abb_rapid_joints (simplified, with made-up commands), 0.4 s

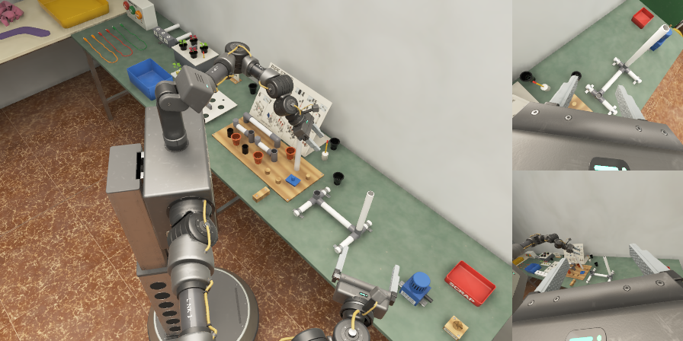R joints 48 97 -36 106 -11 49 -81, 479 -429 1411, 51 85 -11, 85 -52 -7, 110. L joints 79 59 -86 120 -48 -30 -68, 572 271 1087, 62 -29 -73, -42 -91 0, 70. Torso joints 867. Base. Camera 149 -856 2294, 10 64 -76, 99 -15 0
T_ROB_R: MoveAbsJ [48.0,96.8,-36.3,105.9,-10.7,48.8,-81.5], v10, fine, tool0;
T_ROB_R: g_MoveTo 110.0;
T_ROB_L: MoveAbsJ [78.6,59.1,-86.3,120.4,-47.5,-30.1,-68.0], v10, fine, tool0;
T_ROB_L: g_MoveTo 69.8;
Set_torso [867.4];
Set_base [0.0,0.0,0.0];

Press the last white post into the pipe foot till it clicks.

T_ROB_R: MoveAbsJ [48.0,96.8,-36.3,105.9,-10.7,48.7,-81.5], v10, fine, tool0;
T_ROB_L: MoveAbsJ [73.5,75.3,-87.8,124.9,-39.6,-29.2,-73.3], v300, fine, tool0;
